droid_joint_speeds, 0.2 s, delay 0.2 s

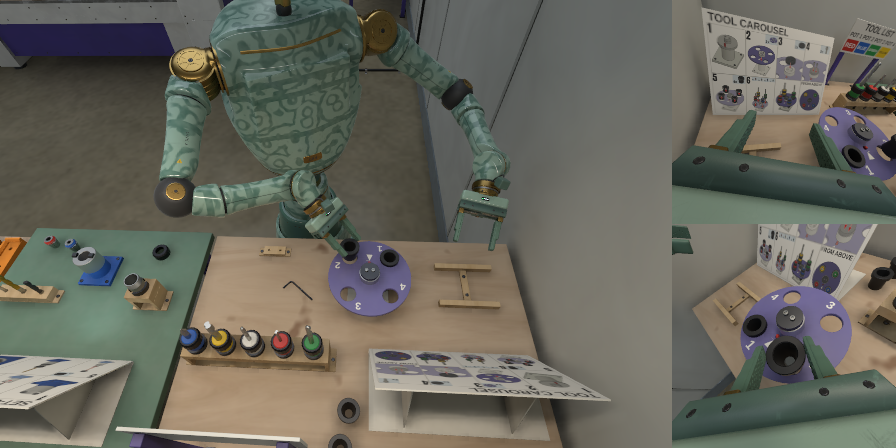R joints 71 29 -105 117 28 -73 -76, 448 -9 174, 67 39 -63, 50 -86 0, 52. L joints 34 50 -37 87 -92 36 -54, 595 267 228, 69 -61 -40, -66 -75 1, 75. Torso joints 424. Base. Camera 921 -215 971, -56 20 -81, 38 93 -3

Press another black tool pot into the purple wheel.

[-0.02, -0.01, -0.01, -0.03, -0.03, 0.02, 0.00, 0.61, 0.00, 0.00, 0.00, 0.00, 0.00, 0.00, 0.00, 0.32, 0.000, 0.000, 0.000, 0.00]
